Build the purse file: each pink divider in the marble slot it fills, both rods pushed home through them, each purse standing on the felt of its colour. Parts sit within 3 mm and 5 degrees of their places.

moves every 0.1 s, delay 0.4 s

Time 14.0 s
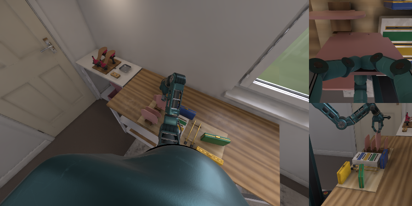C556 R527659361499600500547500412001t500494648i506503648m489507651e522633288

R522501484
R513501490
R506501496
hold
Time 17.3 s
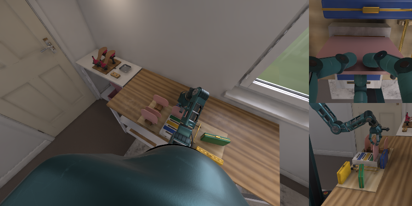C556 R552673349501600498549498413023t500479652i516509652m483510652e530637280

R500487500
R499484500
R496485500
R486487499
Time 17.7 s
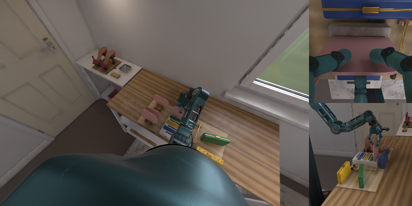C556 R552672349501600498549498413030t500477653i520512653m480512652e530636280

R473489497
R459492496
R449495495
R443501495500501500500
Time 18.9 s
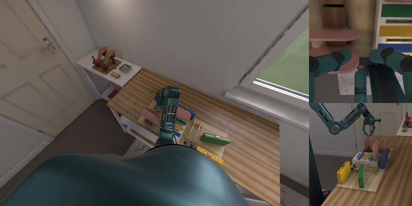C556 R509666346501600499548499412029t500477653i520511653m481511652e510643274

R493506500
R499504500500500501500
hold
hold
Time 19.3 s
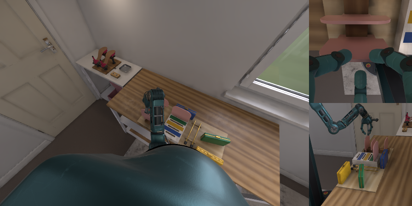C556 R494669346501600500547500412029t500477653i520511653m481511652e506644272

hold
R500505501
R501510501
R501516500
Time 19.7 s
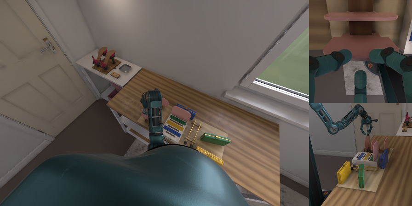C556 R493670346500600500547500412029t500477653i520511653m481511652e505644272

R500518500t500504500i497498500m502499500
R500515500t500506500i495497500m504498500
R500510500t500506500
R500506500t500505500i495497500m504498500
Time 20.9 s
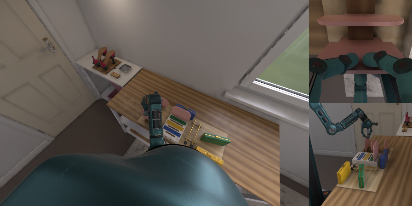C556 R493678346500600500547500412010t500488653i511507652m487508652e506645269

Rt500502499i497498499m501499499
Rt500513494i486492490m516491492
Rt500523486i474485477m528484480
Rt500527482i468482468m535480471
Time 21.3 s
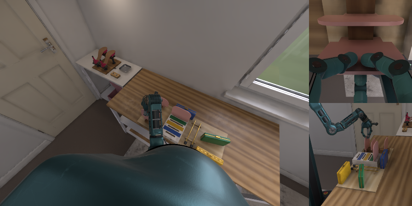C556 R493678346500600500547500412010t500486653i507504653m485509653e506645269

Rt500524483
hold
Ri469482470
hold
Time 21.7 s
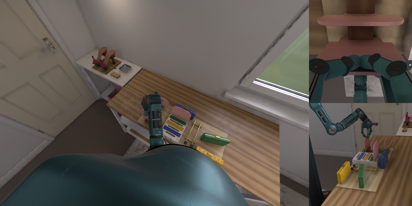C556 R493678346500600500547500412000t500493650i504503651m488507651e506645269

hold
R500493500
R500485500
R500482500
R502482500
R510485498
R520487495
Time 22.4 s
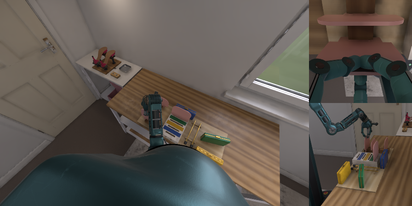C556 R493676346500600500547500412000t500493650i504503651m488507651e506645270

R534488490
R546487486499500500500
R552490482
R554494481499500501500
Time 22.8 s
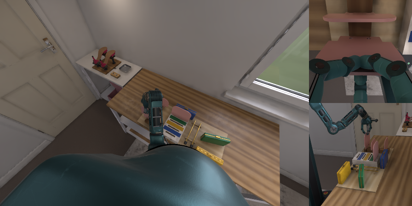C556 R496669346500600500547500412000t500493650i504503651m488507651e507644272

R555499482
R554501486498500500500
R548502491
R541501496
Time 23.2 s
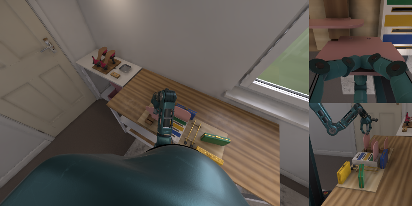C556 R515664340499600500547500412000t500493649i504503651m488507651e515644270

R529500499
R517499500
R508500500
hold
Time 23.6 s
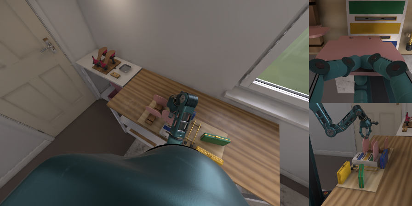C556 R536664334498600498547499412000t500493649i504503651m488507651e523643270

hold
hold
hold
hold
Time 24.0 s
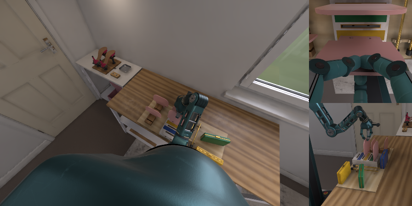C556 R543664334499600498547499412000t500493649i504503651m488507651e525642271

R499501500
hold
hold
R500501500
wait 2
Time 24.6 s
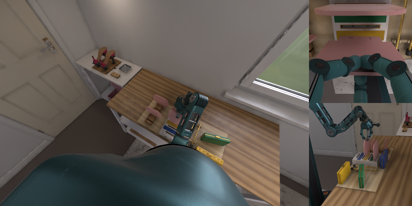C556 R543664334499600498547499412000t500493649i504503651m488507651e525642271

R503502503501499500500
R505503507
R506506509502498499500
R505510509502498498500
R503511505
R501510501501499499500
R500509500
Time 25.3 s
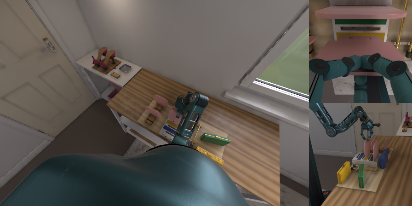C556 R544665336499600499548499412000t500493649i504503651m488507651e526642272

R500507500
R500504500
hold
hold
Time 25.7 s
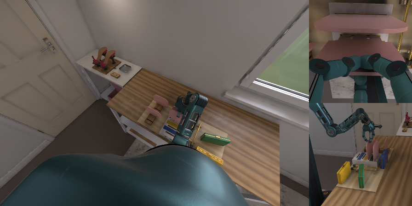C556 R546668338501600501549500413000t500493649i504503651m488507651e525642271

hold
R500505500
R500511500
R500516500
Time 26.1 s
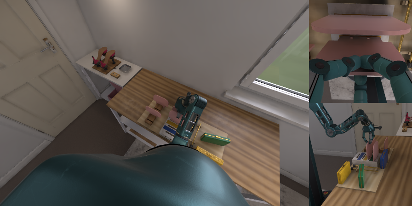C556 R546670338501600501550500413000t500493649i504503651m488507651e525643270

R500516500
R500513500
R500509500t500522484i470482470m532481472
R500505500t500514490i478488480m525486481
Rt500498499i498499495m507496495
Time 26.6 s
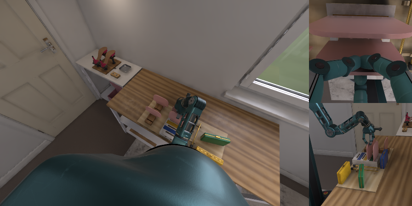C556 R546675338501600501550500413000t500493649i504503651m488507651e524644268

Rt500486503i513507501m494503501
Rt500485503i515509502m492505501
Rt500487503i516509503m492505502
Rt500495501i508504502m496503501
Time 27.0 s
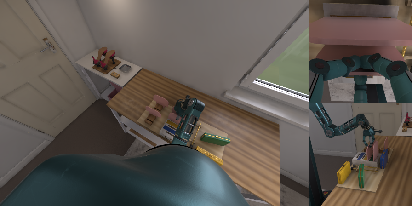C556 R546678338501600501550500413001t500493649i505503650m488507651e524644268

Rt500499500i502501500
R500500500t500501500i499499500m501500500
R500495500
R500488500
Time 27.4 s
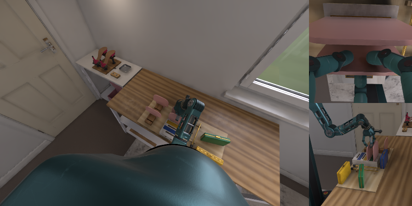C556 R546678338501600501550500413026t500478652i518510652m481511652e524644268

R499485501
R497486502
R490489507
R482491514
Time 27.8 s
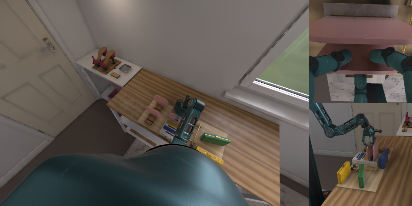C556 R546676338501600501550500413029t500478652i520511652m480511652e524644268

R472492526500501500500
R465493535
R464496541500501501500
R468500545
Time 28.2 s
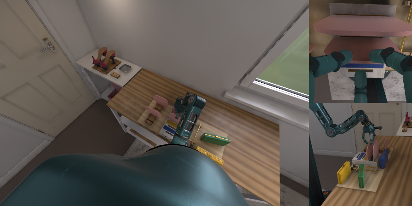C556 R543670340501600501550500413028t500478652i520511652m481511652e524642272

R474506549
R479510550500501500500
R483513548
R486514544
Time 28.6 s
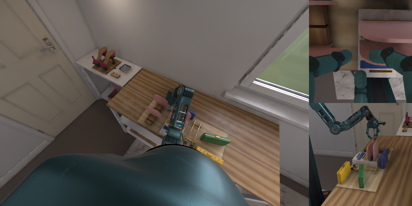C556 R531667352501600501549500413028t500478652i520511652m481511652e521639280

R489513535501501501500
R491510525
R495508514
R499507506
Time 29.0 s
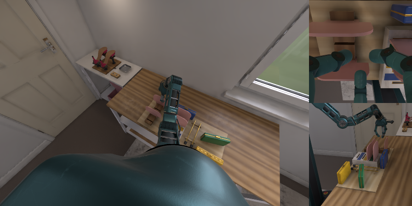C556 R521670373501600499548499412028t500478652i520511652m481511652e518629294

R500505501
hold
hold
R500506499
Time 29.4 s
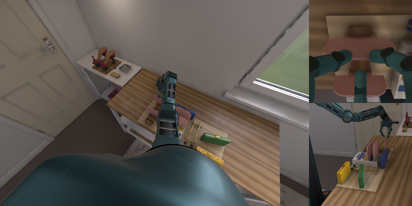C556 R517675384500600500547500412028t500478652i520511652m481511652e516621303

R500511498
R499516498
R499517499t500503500i498499500m502499500
R499515500t500505500i496498500m504498500
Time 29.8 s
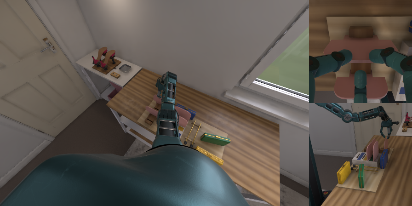C556 R517676384500600500547500412028t500478652i520511652m481511652e516621303

R500510500t500505500m504497500
R500505500t500505500i496498500m504497500
Rt500503500i496498500m504498500
Rt500505498i494496497m507496497
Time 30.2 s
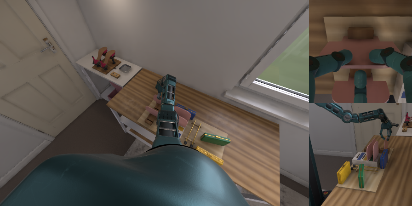C556 R517682384500600500547500412026t500479652i519511652m481511653e516622303

Rt500502500i499499500m502499500
Rt500504500i497498500m504498500
Rt500498501m499501501
Ri497498501
